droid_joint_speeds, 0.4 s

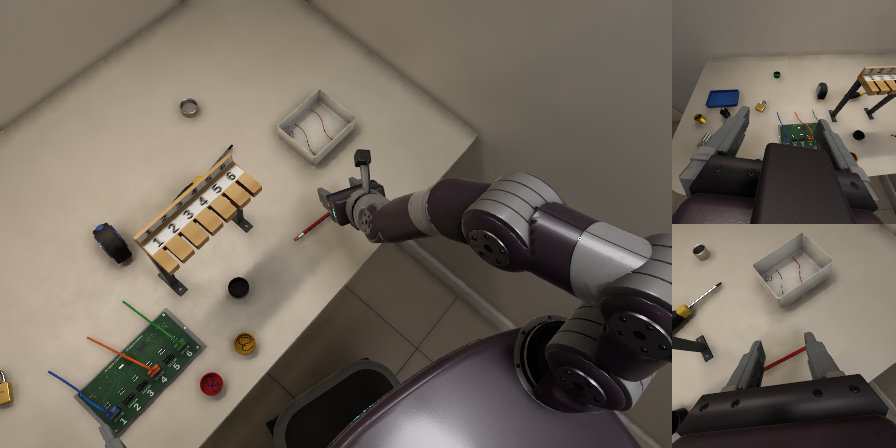R joints -12 15 92 53 40 -22 160, 497 -147 97, 63 -11 -77, -18 -98 0, 56. L joints 77 -1 39 136 -70 -58 -3, 286 403 317, 86 14 -50, 9 -99 -13, 94. Torso joints 810. Base. Camera 191 184 1025, 25 -29 -92, -54 -83 11

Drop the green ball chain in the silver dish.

[-0.02, -0.06, 0.03, 0.04, 0.00, -0.03, 0.01, 0.40, 0.08, 0.01, -0.01, 0.00, -0.08, -0.02, 0.01, 0.00, 0.000, 0.236, -0.060, 0.003]
